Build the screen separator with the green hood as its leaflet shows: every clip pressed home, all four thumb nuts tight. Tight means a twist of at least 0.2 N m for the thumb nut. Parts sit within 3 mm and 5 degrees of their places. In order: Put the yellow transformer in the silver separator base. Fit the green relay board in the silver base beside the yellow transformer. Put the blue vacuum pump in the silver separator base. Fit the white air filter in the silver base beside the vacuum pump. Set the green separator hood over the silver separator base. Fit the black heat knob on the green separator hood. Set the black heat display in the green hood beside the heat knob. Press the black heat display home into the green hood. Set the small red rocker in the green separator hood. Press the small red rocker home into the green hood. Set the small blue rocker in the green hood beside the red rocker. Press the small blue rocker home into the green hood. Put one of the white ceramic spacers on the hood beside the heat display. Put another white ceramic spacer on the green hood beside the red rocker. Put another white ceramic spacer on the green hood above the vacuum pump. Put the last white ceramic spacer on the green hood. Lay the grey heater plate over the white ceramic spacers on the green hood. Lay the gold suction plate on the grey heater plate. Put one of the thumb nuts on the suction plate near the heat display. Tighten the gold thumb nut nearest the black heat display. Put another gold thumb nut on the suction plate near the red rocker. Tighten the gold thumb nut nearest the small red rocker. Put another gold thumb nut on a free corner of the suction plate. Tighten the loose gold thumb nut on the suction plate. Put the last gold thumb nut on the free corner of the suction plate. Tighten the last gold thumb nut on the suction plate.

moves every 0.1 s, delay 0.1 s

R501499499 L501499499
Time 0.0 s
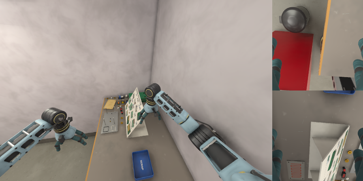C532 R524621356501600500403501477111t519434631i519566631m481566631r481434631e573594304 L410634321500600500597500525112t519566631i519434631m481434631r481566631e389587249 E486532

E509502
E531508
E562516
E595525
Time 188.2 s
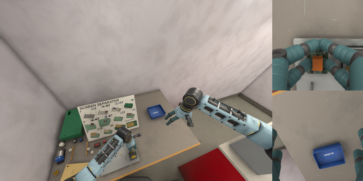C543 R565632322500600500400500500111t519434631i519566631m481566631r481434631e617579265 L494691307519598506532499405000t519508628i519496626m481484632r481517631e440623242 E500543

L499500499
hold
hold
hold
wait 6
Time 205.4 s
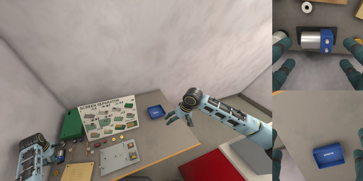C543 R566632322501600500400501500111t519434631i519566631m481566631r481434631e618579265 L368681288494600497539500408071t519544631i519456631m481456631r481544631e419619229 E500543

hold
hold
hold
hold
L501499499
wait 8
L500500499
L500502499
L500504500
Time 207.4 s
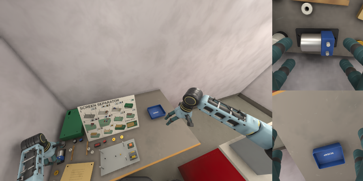C543 R566632322501600500400501500111t519434631i519566631m481566631r481434631e617579265 L368683288494600497539500408071t519544631i519456631m481456631r481544631e419619230 E500543

L500508499
L500508499
L500507500
L500507500
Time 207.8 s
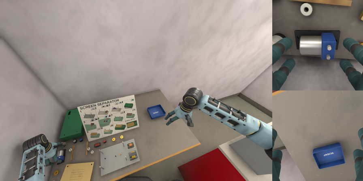C543 R566632322501600500400501500111t519434631i519566631m481566631r481434631e617579265 L368686288494600497539500408071t519544631i519456631m481456631r481544631e419620230 E500543

L500507500
L500507499
L500507499
L500507499
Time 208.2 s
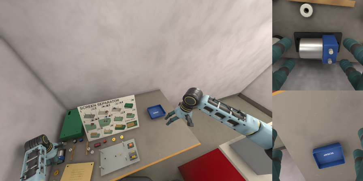C543 R566632322501600500400501500111t519434631i519566631m481566631r481434631e617579265 L368689288494600497539500408071t519544631i519456631m481456631r481544631e419620231 E500543

L501507500
L500507500
L500507500
L500506499
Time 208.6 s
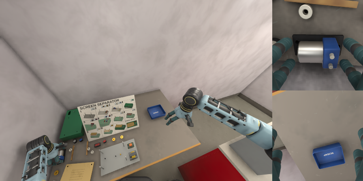C543 R566632322501600500400501500111t519434631i519566631m481566631r481434631e617579265 L368691288494600497539500408071t519544631i519456631m481456631r481544631e419620232 E500543

hold
hold
hold
Lt500498500i500503500m500503500r500497500
Lt500488500i500512500m500512500r500488500
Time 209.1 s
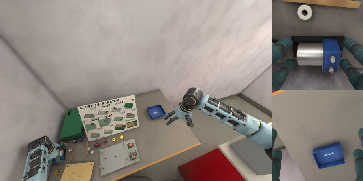C543 R566632322501600500400501500111t519434631i519566631m481566631r481434631e617579265 L368692288494600497539500408071t519544631i519457631m481456631r481543631e419620232 E500543

Li500512500m500512500r500488500
Lt500488500i500512500m500512500r500488500
Lt500499500i500503500m500503500r500496500
Lt500494498i500514497m500514497r500485497
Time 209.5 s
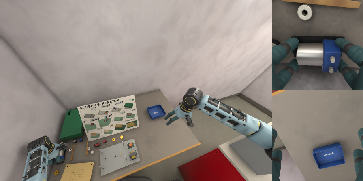C543 R566632322501600500400501500111t519434631i519566631m481566631r481434631e617579265 L368692288494600497539500408049t519531631i519466631m481466631r481536631e419620232 E500543

Lt500487496i500525493m500525493r500473493
Lt500484496i500528492m500529492r500470492
Lm500526493
hold
Lr500470492
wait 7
L500496499
L501492499
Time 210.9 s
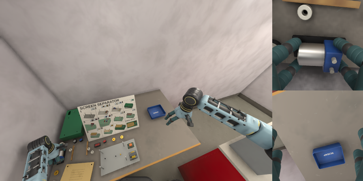C543 R566632322501600500400501500111t519434631i519566631m481566631r481434631e618579265 L368692288494600497539500408044t519529630i519469631m481469630r481535631e419620232 E500543

L501489499
L502486499
L504478499
L507469499e505502495
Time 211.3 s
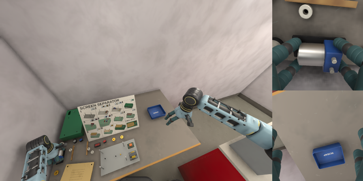C543 R566632322501600500400501500111t519434631i519566631m481566631r481434631e618579265 L368690288494600498539500408044t519529630i519469631m481469630r481535631e420620231 E500543

L509462499
L510459499
L511458498
L512458498
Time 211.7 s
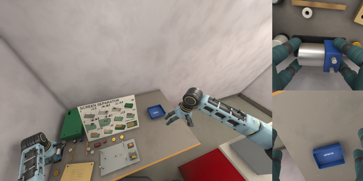C543 R566632322501600500400501500111t519434631i519566631m481566631r481434631e618579265 L371677288494600498539501408044t519529630i519469631m481469630r481535631e421620228 E500543

L512458499
L512460500
L509471500
hold
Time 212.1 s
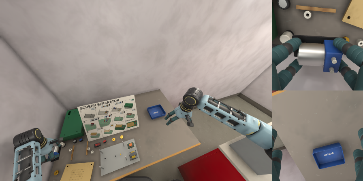C543 R566632322501600500400501500111t519434631i519566631m481566631r481434631e618579265 L375665288493600498539501408044t519529630i519469631m481469630r481535631e422620227 E500543

hold
hold
hold
hold
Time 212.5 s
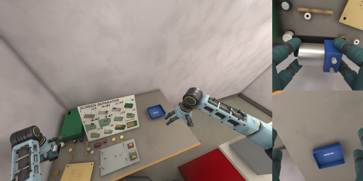C543 R566632322501600500400501500111t519434631i519566631m481566631r481434631e618579265 L376662288494600498539500408044t519529630i519469631m481469630r481535631e422620227 E500543

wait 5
Le492497496
L500498499e476488485
Le460478476
Le449469472
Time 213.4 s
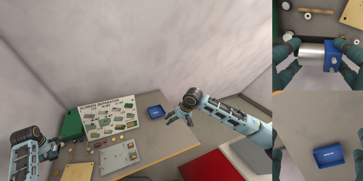C543 R565632322500600500400500500111t519434631i519566631m481566631r481434631e617579265 L376661289494600498539500408044t519529630i519469631m481469630r481535631e419619225 E500543

Le445462474
Le444455479
Le445449486
Le447443493
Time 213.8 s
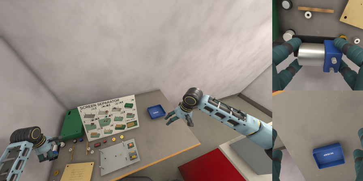C543 R566632322501600500400501500111t519434631i519566631m481566631r481434631e618579266 L376661289493600497539500408044t519529630i519469631m481469631r481535631e398604216 E500543

Le450439500
Le454436508
L498503497
hold
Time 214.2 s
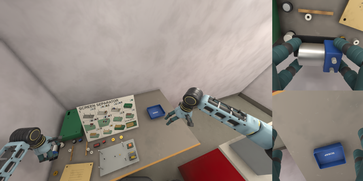C543 R565632321500600500400500500111t519434631i519566631m481566631r481434631e616579265 L375661288493600498539500408044t519529630i519469631m481469631r481535631e393599214 E500543

hold
hold
L501500499
hold
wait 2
